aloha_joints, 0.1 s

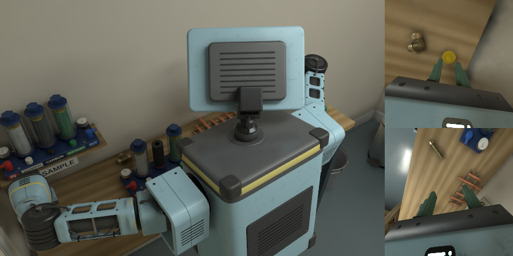R joints 109 54 -89 111 -81 96 -72, 415 -256 271, 0 1 -100, 77 64 1, 62. L joints 100 70 -112 77 95 -69 6, 441 555 76, -1 1 -100, 2 100 1, 30. Torso joints 510. Base. Camera -500 499 1190, 63 -40 -67, -55 -84 -2
[1.742, 1.214, -1.958, 1.342, 1.650, -1.210, 0.099, 0.27, 1.902, 0.936, -1.546, 1.945, -1.416, 1.673, -1.251, 0.57, 0.510, 0.000, 0.000, 0.000]

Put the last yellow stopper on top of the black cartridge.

[1.701, 1.199, -1.963, 1.319, 1.652, -1.165, 0.094, 0.27, 1.904, 1.018, -1.548, 1.955, -1.416, 1.686, -1.683, 0.57, 0.510, 0.000, 0.000, 0.000]
